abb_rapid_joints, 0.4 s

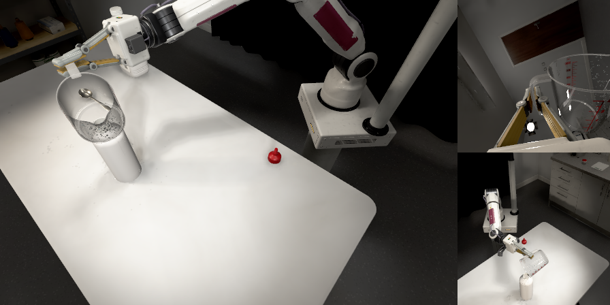R joints -11 41 69 -62 -45 156, 804 327 408, 64 76 7, -8 16 -98, 7. Camera 500 797 691, -2 -63 -78, -100 5 -1
MoveAbsJ [-10.8,41.1,69.0,-62.0,-45.4,155.7], vmax, fine, tool0;
g_MoveTo 6.9;

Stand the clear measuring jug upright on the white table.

MoveAbsJ [-14.0,38.3,71.6,-64.7,-40.9,145.7], vmax, fine, tool0;
g_MoveTo 0.0;
